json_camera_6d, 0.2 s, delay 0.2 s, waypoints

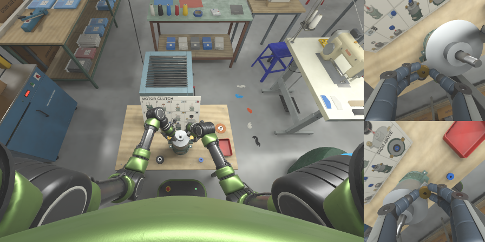R 63 103 939, 0 46 89, 74 60 -31, 16, tips 0 -18 146, 12 15 147, -12 16 148. L -79 105 937, 0 45 89, 81 53 -26, 17, tips 0 18 145, 12 -15 147, -12 -17 147. Base. Head 0 63. Camera 1824, 0 -45 -89
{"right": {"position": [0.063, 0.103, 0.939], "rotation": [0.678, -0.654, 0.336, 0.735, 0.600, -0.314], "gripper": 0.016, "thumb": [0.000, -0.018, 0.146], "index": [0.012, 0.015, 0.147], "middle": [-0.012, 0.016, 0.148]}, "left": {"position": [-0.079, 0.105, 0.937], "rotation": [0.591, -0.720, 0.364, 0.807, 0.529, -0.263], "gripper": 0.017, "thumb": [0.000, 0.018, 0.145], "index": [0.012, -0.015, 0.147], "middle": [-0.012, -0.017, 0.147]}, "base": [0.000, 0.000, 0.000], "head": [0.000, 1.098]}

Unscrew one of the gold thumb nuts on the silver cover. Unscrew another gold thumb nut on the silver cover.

{"right": {"position": [0.062, 0.104, 0.939], "rotation": [-0.222, -0.868, 0.443, 0.975, -0.200, 0.097], "gripper": 0.000, "thumb": [0.000, 0.005, 0.135], "index": [0.012, -0.001, 0.140], "middle": [-0.012, -0.002, 0.140]}, "left": {"position": [-0.079, 0.104, 0.939], "rotation": [-0.338, -0.842, 0.421, 0.941, -0.301, 0.154], "gripper": 0.000, "thumb": [0.000, 0.000, 0.137], "index": [0.012, 0.000, 0.141], "middle": [-0.012, -0.002, 0.141]}, "base": [0.000, 0.000, 0.000], "head": [0.000, 1.098]}
